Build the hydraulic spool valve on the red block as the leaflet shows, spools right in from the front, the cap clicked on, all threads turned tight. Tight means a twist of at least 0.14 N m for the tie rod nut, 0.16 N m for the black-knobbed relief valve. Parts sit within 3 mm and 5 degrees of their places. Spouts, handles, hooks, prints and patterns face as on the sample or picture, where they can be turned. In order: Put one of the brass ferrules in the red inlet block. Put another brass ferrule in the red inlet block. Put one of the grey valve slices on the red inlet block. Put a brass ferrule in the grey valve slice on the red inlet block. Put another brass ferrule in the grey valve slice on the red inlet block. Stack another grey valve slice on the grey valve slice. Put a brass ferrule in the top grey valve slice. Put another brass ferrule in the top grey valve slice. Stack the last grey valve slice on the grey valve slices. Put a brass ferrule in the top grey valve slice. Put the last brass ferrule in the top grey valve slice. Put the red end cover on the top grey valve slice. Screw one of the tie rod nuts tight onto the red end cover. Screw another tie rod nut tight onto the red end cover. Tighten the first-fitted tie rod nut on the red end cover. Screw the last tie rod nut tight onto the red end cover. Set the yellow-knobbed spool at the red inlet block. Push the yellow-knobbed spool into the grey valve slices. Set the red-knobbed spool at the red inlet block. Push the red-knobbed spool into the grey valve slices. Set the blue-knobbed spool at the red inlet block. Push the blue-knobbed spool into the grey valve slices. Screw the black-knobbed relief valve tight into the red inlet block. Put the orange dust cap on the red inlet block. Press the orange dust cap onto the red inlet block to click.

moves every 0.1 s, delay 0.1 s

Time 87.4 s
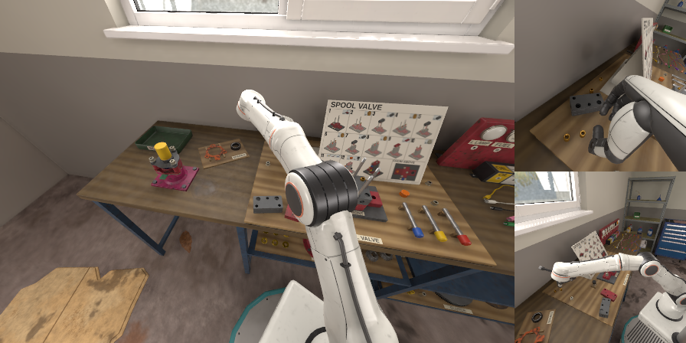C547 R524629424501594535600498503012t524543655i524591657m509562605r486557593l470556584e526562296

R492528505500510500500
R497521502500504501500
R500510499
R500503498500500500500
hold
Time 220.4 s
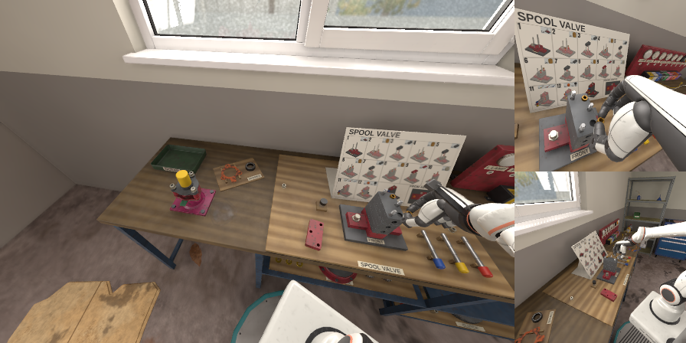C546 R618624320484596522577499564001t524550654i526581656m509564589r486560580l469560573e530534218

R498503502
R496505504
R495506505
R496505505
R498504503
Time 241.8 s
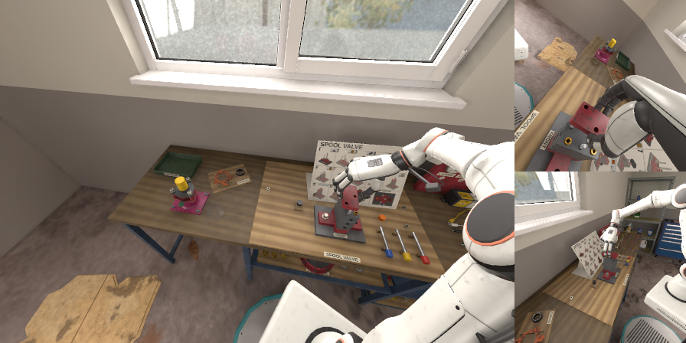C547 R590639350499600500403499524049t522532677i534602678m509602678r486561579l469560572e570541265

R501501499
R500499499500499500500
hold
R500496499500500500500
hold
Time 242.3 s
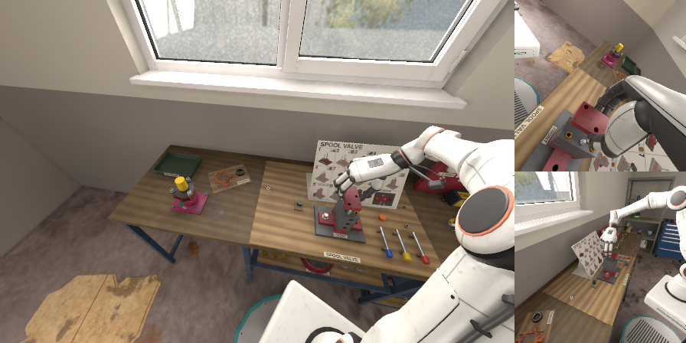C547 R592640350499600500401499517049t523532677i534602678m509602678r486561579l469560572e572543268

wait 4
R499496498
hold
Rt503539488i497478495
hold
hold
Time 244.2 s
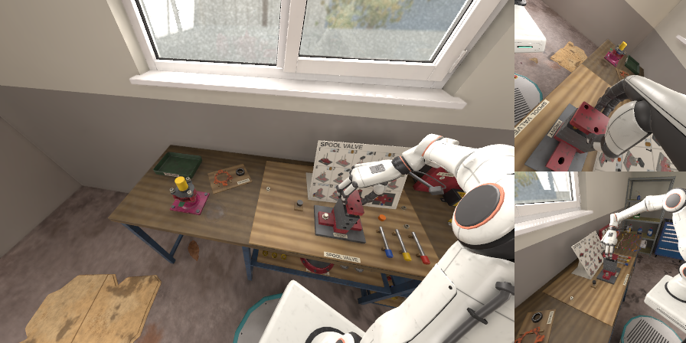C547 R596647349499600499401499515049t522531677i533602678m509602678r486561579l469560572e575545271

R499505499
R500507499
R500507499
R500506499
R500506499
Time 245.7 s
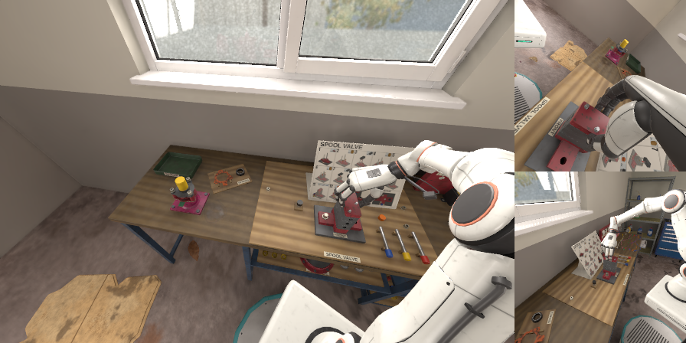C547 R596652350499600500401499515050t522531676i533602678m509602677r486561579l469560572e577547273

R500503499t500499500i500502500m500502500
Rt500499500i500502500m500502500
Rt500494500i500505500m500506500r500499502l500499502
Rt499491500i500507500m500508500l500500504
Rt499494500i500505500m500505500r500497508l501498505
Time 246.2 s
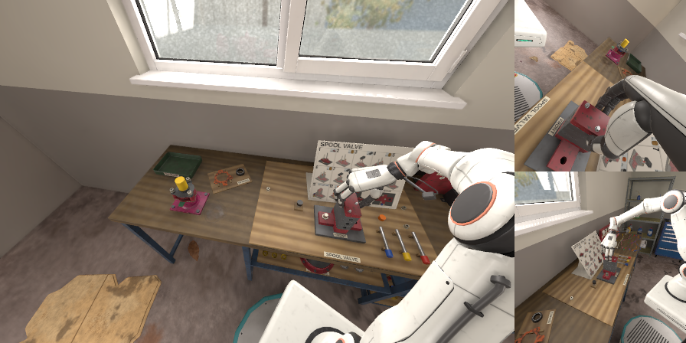C547 R596653350499600499401499515057t522527677i533606678m509606678r486561580l468559573e577547273

Rt499498500r500498506l502497508
R500498498t500501500r500496506l501497506
R500491498r500498505l500500504
R501483499t500504500i500497500m500498500r500500506l501499504
R507479499500501500500t500509500i500491500m500492500
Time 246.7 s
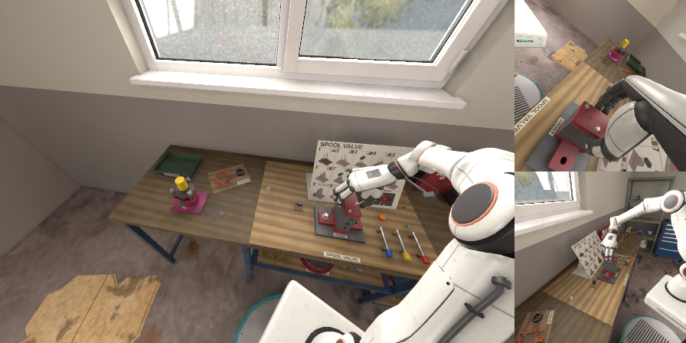C547 R596652349499600499401499515068t521522677i533611678m509611678r486556589l469556582e576546272

R515480498500502500500t500512500i500488500m500489500
R529485498500505500500t500511500i500487500m500489500
R541491497499507500500t500510500i500487500m500489500
R549503497499508500500t500510500i500494500m500490500
R550514497500509500500t500503500i500495500m500495500
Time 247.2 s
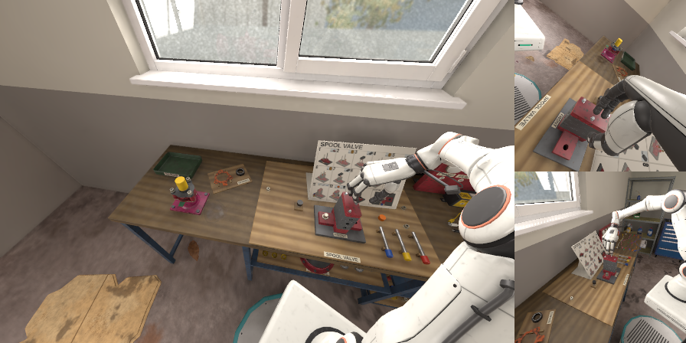C547 R608643349499600499402499522038t522536677i533594678m509597678r486557593l470555585e580548271

R550522497500509499500t500503500m500496500
R550523497501508499500t500502499i500497499m500499500l500500499
R548525497501508499500t501512497i499494498m500495498r500500497l500501497
R548527496500509498500t500501500i500499500m500499500r500500501l500501500
R546529497500509498500t500506499i500497500m500497499r500500499l500500499
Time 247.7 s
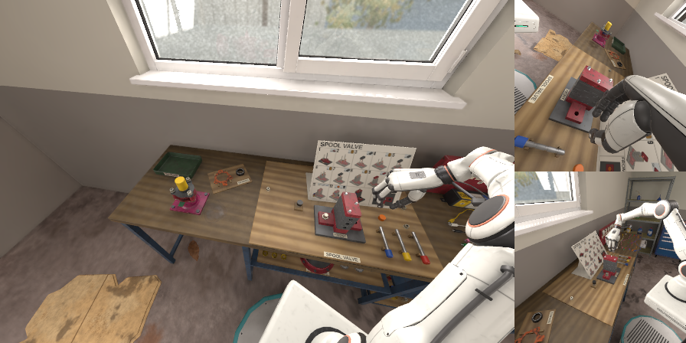C547 R635654348498600499407498537023t522544676i533587677m509589677r486557593l470555584e596560275

R546530497501509498500t499496502i501504501m500502502r500500502l500499502
R546531498501508498500m500501501
R545531498501508498500m500502501
R545532498501509498500
R544531497501509498500
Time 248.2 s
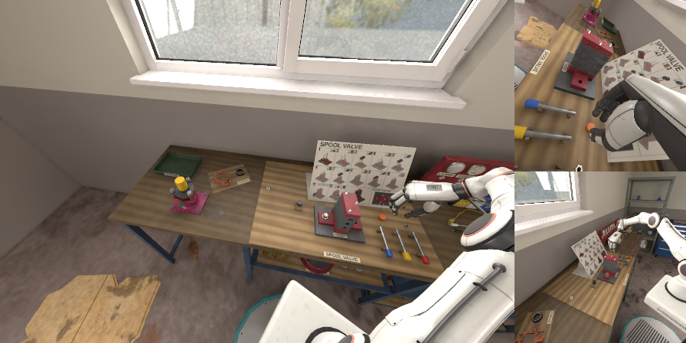C547 R660670347498600499414499551024t521544677i534590678m509589678r486557594l469555585e611578277

R541530498501508498500
R535528499501507498500
R522524499
R509518499
R502509501
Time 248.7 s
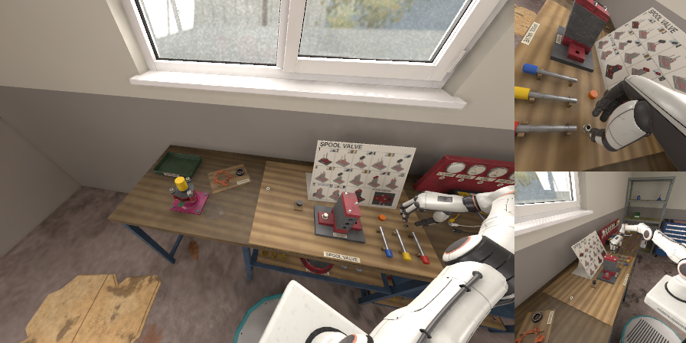C547 R679685346499600499422499562025t521544677i534590678m509590678r486557594l469555585e622605277

hold
R499500500500501499500
hold
R499499500500500500500
hold
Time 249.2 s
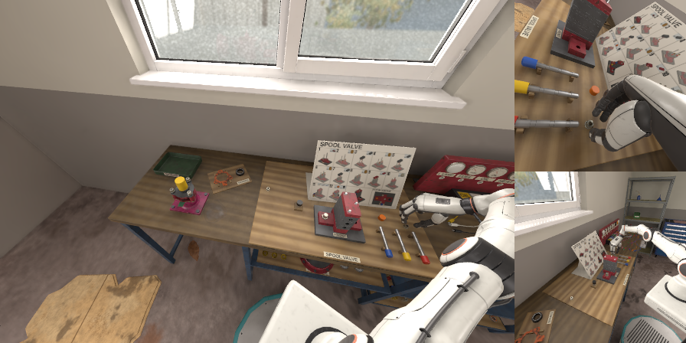C547 R680688347500600500422500563025t521544677i534590678m509590678r486557594l469555585e622606277

hold
hold
hold
R498498499
R498498500
hold
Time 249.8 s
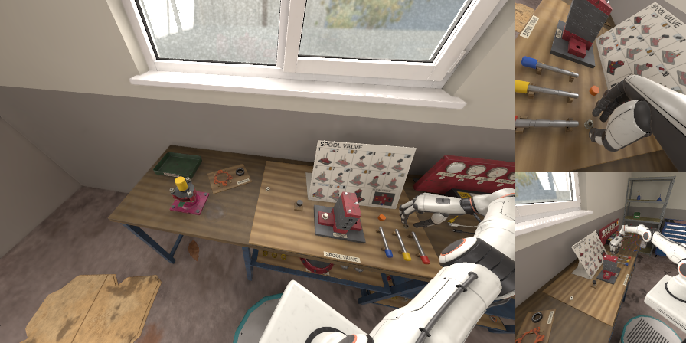C547 R680688347500600500422500562025t521544677i534590678m509590678r486557594l469555585e622606277

hold
hold
R498499499
R497501497
R496505495
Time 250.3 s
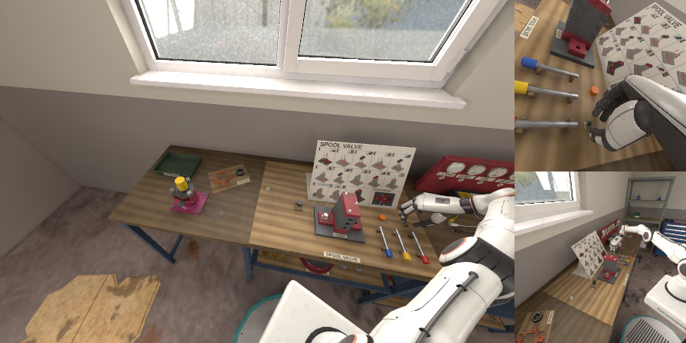C547 R679688347500600500422500562025t521544677i534590678m509590678r486557594l469555585e622606277

R496508494
R496509495501500499500
R497509496
R498508498
R499506499
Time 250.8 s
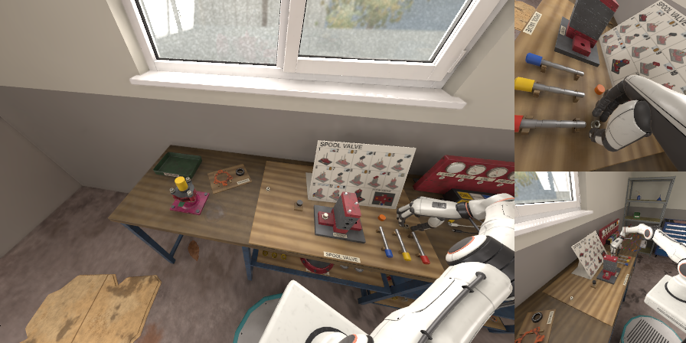C547 R678693345501600500422500562025t521544677i534590678m509590678r486557594l469555585e622601276

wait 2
R499501500t500503500i500499500m500499500
R499500499t500507498i500497499m500497499r500500498l501501498
Rt501511497i499495499m500495498r500500496l501501496
Rt501512497i499495499m500495498r500500496
R499499500r500500496l501501496
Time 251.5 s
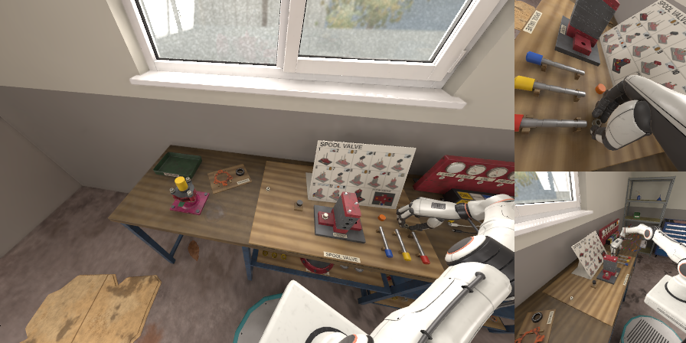C547 R678694345500600500422500562013t522552675i533587677m509586677r486557591l470556582e622602276

Rt500503499r500500496l501501496
Rt500503499i500497499r500500496
Rm500498499r500501496l500501497
R499497499r500501496l500501497
R499490499r499501496l500501497
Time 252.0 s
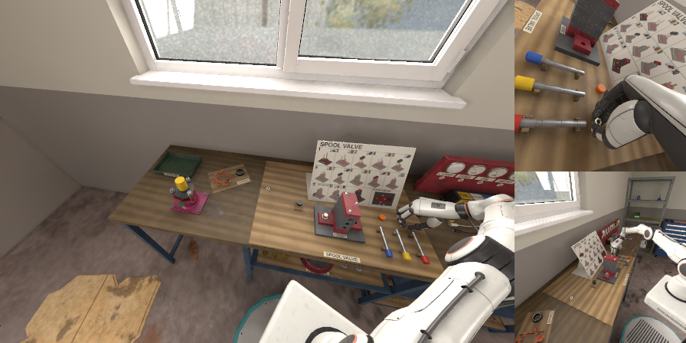C547 R678694345500600500422500562010t522554675i534585677m509585676r486557585l470557577e622602276

R498483499500501500500m500498500r499501496l500501497
R491481499500505500500l500501497
R483483499500510500500r500502498
R477482499500514500500t500504499
R473481499500516500500r500502499
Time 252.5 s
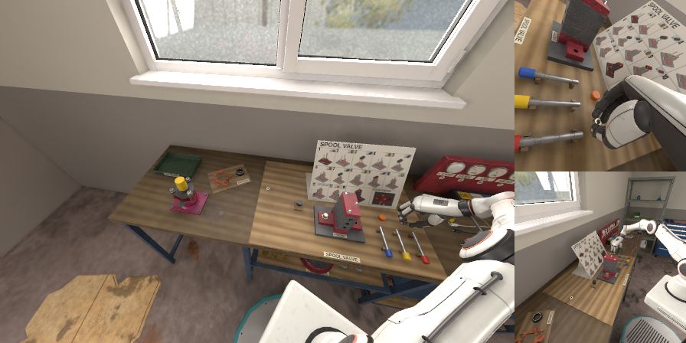C547 R674686345501600500429500570010t522553675i534585677m509585677r486559580l469559573e619590275

R471480499501517500500m500498499r499502499
R470479499501518500500
R469480498500519500500
R469480497500519500500
R469480497500519500500
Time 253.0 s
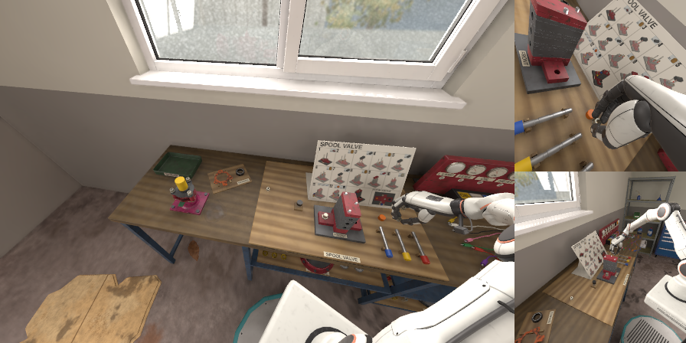C547 R658676344501600500457501590010t522554675i534585677m509585677r485561579l469559572e604562268

R469480498500518500500
R470480499500518500500
R470480499501518500500
R470480498501518500500
R469480498500518500500
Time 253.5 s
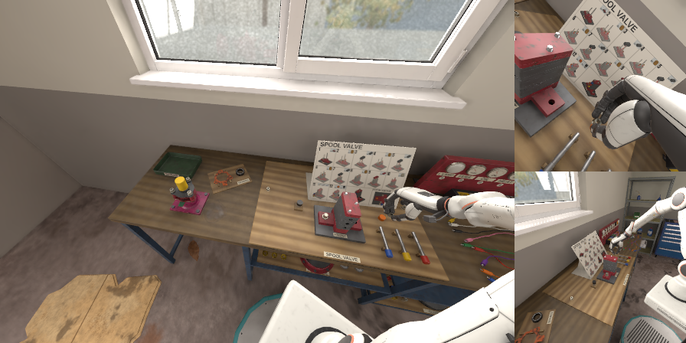C547 R642665344501600500492500600010t522554675i534585677m509585677r485561579l469559572e584544260

R470479499500518500500
R470479499500518500500
R472481498500517500500
R474483499500516500500
R477485499499515501500
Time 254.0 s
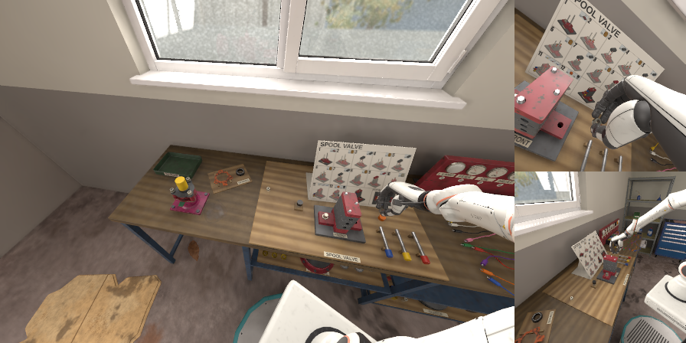C547 R627655343501600500526499597010t522554675i534585677m509585677r485561579l469559572e564534249

R479486499499513501500
R482487499500511500500
R483488499500511500500
R483488499500511501500
R482488499500511501500t499504499
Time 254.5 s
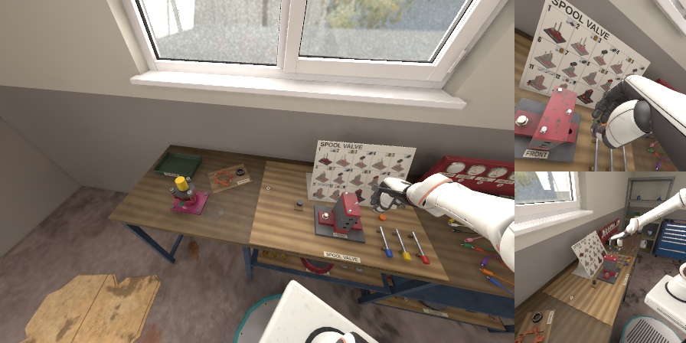C547 R616648343501600500548500588010t522554675i534585677m509585677r485561579l469559572e553532240

R483489499500510500500
R482489500499511500500
R480490501499511500500t500504499m500497499
R481493504500509500500
R484499507500505500500
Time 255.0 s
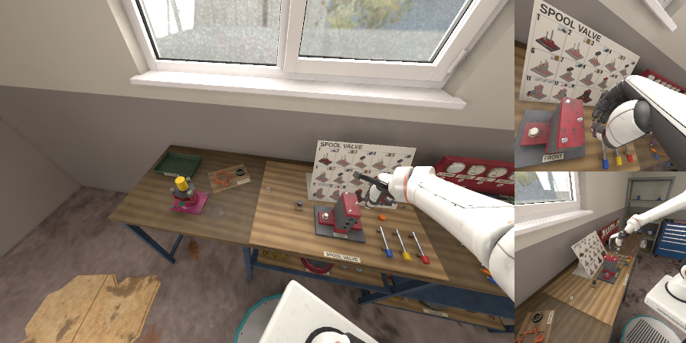C547 R606643343501600500564500577010t522554675i534585677m509585677r485561579l469559572e548531233

R489504508
Rt500505499
Rt500503499m500498499
Rt500502499i500499500
hold
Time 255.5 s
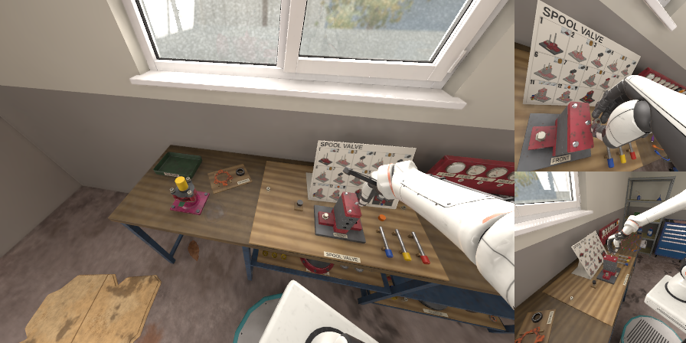C547 R602644346501600499566500575010t522554675i534585677m509585677r485561579l469559572e548531234

Rm500498500
Rm500499500
hold
Rm500498499
R501500499
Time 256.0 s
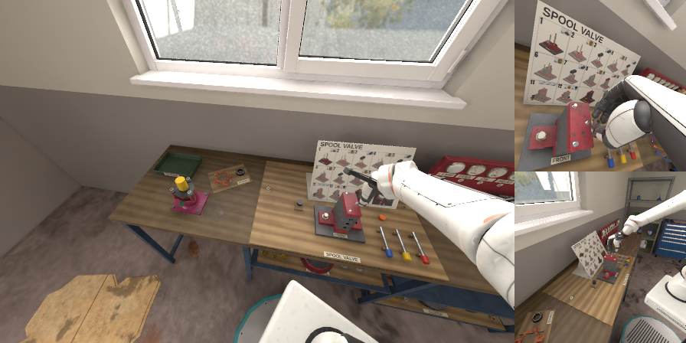C547 R602643346500600499566500575010t522553675i534585677m509585677r485561579l469559572e548531233

hold
R501500499l500500501
hold
hold
R497500501
R493501503501501500500
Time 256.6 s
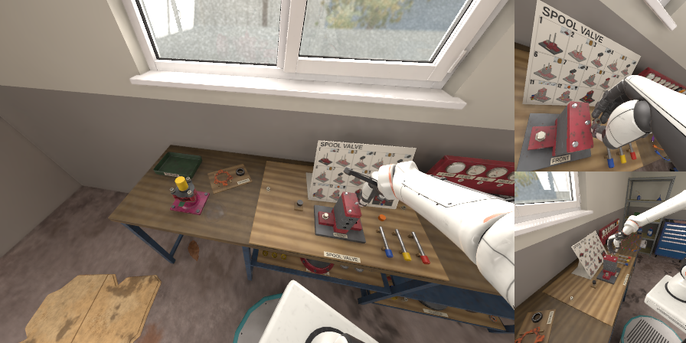C547 R603644346500600500566500575010t522553675i534585677m509585677r485561580l468559573e548531234

R492503504
R494504503500500501500
R497504502i499499500l501500500
R499504500500501500500
R499502499500510500500
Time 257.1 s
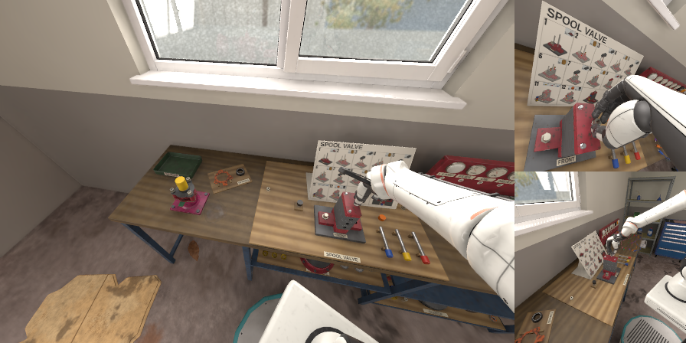C547 R600646348500600500567500574010t522553675i533585678m509584677r485561580l468559573e549531235

R499500499501520500500
R499500500501524500500
R500499500500525500500t501504499i500497499m500497499
R500500501499533500500t501505499m500496498
R500500501499543500500
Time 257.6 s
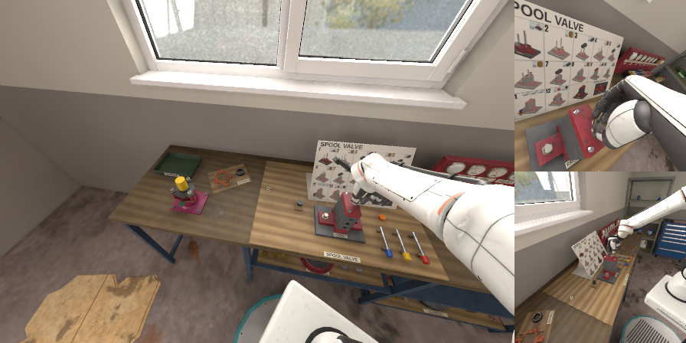C547 R599646348499600501590500543010t522553675i534585678m509585677r485561580l469559573e549532240

R500500502499548499500m500497499
R500500502499550500500l501500499
R500500502499552500500t502506498
R501500501499552500500
R501501501499551501500
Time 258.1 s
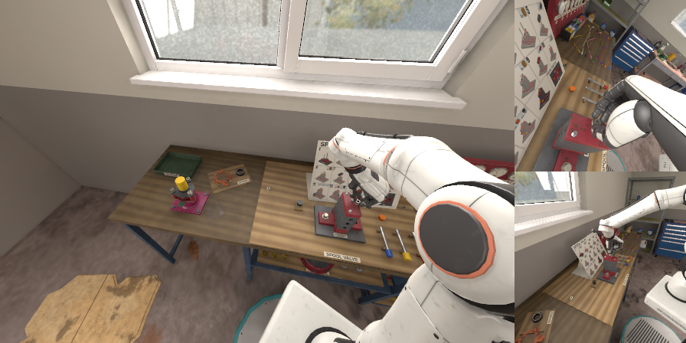C547 R599646349501600501589500454009t521554675i534585677m509584677r485561579l469559572e553537263

R502501500500552501500
R502501500500551501500
R502501500500551501500m500496499
R502502499500552502500
R502502498500552502500
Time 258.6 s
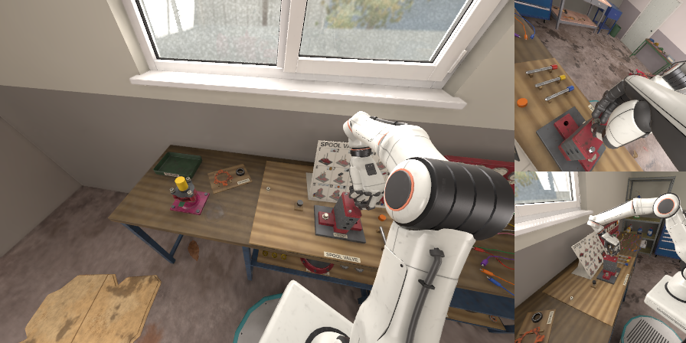C547 R600646349502600500512500401009t522554675i534585677m509584677r485561579l469559572e562550285

R502501498500552502500t501505499i499497499
R502501498501551501500
R501501497501550501500
R501501497502550501500
R501501497502536502500
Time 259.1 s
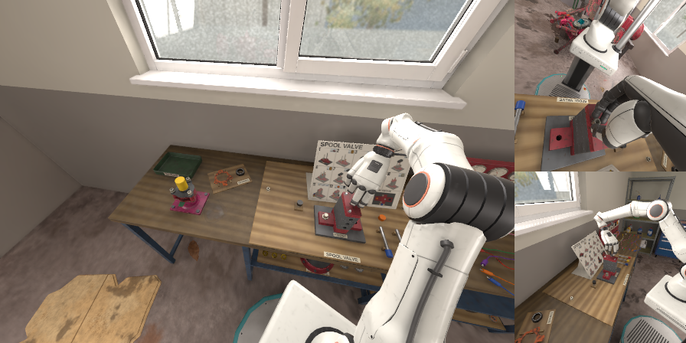C547 R601646349502600498426500433009t522554675i533585677m509583677r485561579l469559572e575557288

R500501498502516502500
hold
hold
Rt501504499i500498500m500498499
Rt500501500i500499500m500499500l500500501
Rt500499500i500501500m500501500l500500501
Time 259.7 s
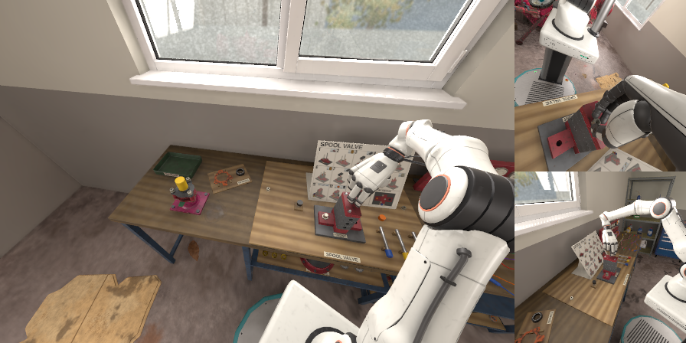C547 R601646349500600499412500452010t522553675i534585678m509583677r485561579l469559572e578555284

R500500497l501500500
R500499496500495500500l501500499
R500498497500477500500
R499498499500459500500i500498500
R498498500500450500500
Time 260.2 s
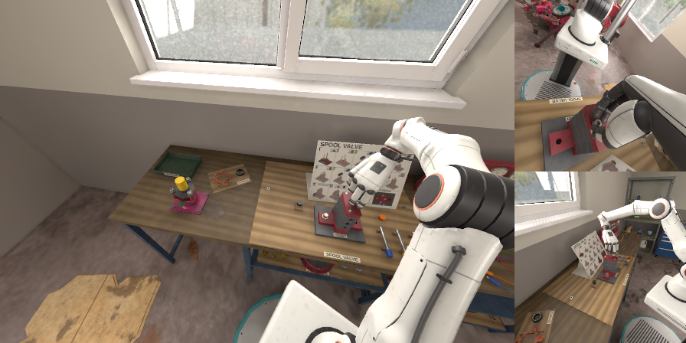C547 R601646348500600500425500433013t522551676i534586677m509585677r485561579l469559572e577555285

R498498500499446500500t500502500
R498498500499445499500t500502500
R498498500499445499500t500503499r501500500l499500500
R498498499499444499500
R498498498499445499500
